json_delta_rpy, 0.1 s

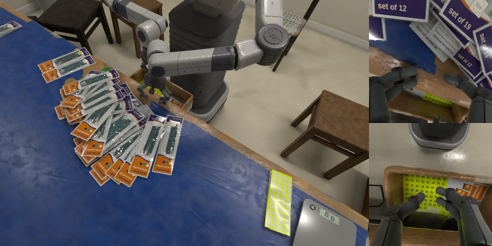R 454 -24 733, 0 0 -100, -18 98 0, 21, tips 0 -19 146, 12 19 147, -12 19 147. L 598 103 770, 16 -6 -99, 41 -90 12, 47, tips 0 32 130, 12 -31 130, -12 -31 131. Camera 1007 507 1474, -47 -27 -84, -57 82 5

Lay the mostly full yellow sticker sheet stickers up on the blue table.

{"right": {"position": {"x": 0.2, "y": -0.6, "z": -9.9}}, "left": {"position": {"x": 0.0, "y": 0.0, "z": -1.5}}}
